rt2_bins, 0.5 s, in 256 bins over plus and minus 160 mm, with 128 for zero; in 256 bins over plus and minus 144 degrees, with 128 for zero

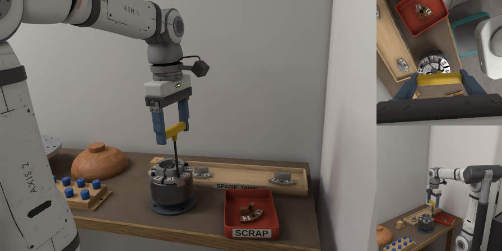R 397 -60 204, -1 -1 -100, -97 23 1, 81. Camera -198 -310 438, 89 32 -32, 31 -95 -8

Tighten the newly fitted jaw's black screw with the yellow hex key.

0 125 128 128 128 128 184 89
